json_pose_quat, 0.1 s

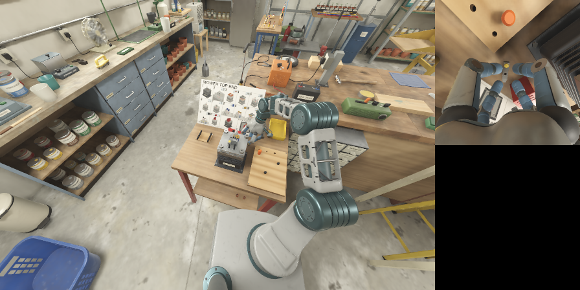R 623 63 48, -1 14 -99, 6 99 14, 35, tips 0 -27 157, 27 0 158, 0 27 158, -27 0 157. Base. Camera 14 175 748, 60 10 -80, 16 -99 0
{"arm": {"position": [0.623, 0.063, 0.048], "rotation": [0.006, -0.029, -0.997, -0.070], "gripper": 0.035, "thumb": [0.000, -0.027, 0.157], "index": [0.027, 0.000, 0.158], "middle": [0.000, 0.027, 0.158], "ring": [-0.027, 0.000, 0.157]}, "base": [0.000, 0.000, 0.000]}

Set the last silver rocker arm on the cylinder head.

{"arm": {"position": [0.621, 0.065, 0.035], "rotation": [0.004, -0.030, -0.997, -0.072], "index": [0.026, 0.000, 0.158]}}
